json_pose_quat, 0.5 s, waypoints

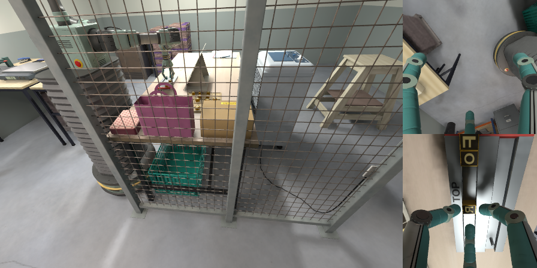R 469 -367 58, -1 1 -100, 45 89 0, 35, tips 0 -26 146, 22 13 147, -22 13 146. L 468 414 270, 0 0 -100, 0 -100 0, 142, tips 0 82 147, 71 -41 147, -71 -41 147. Base. Camera -905 -906 579, 76 16 -63, 17 -98 -5
{"right": {"position": [0.469, -0.367, 0.058], "rotation": [0.004, -0.233, -0.972, -0.002], "gripper": 0.035, "thumb": [0.000, -0.026, 0.146], "index": [0.022, 0.013, 0.147], "middle": [-0.022, 0.013, 0.146]}, "left": {"position": [0.468, 0.414, 0.270], "rotation": [0.001, -1.000, 0.001, 0.002], "gripper": 0.142, "thumb": [0.000, 0.082, 0.147], "index": [0.071, -0.041, 0.147], "middle": [-0.071, -0.041, 0.147]}, "base": [0.000, 0.000, 0.000]}

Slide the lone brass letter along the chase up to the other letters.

{"right": {"position": [0.473, -0.368, 0.048], "rotation": [0.002, -0.233, -0.972, -0.002], "thumb": [0.000, -0.025, 0.146], "index": [0.023, 0.013, 0.147]}, "left": {"position": [0.467, 0.413, 0.270]}}
